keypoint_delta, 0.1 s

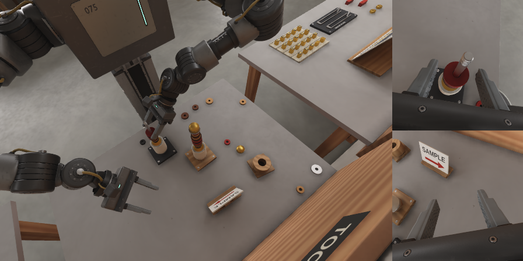R -201 567 112, 69 70 -16, -23 0 -97, 59. L -235 571 360, -58 71 -41, -58 0 81, 59. Base. Camera 756, -9 85 52, 99 11 0

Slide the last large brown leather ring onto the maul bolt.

R500500500500500500500500500 L512488508499500502498500502
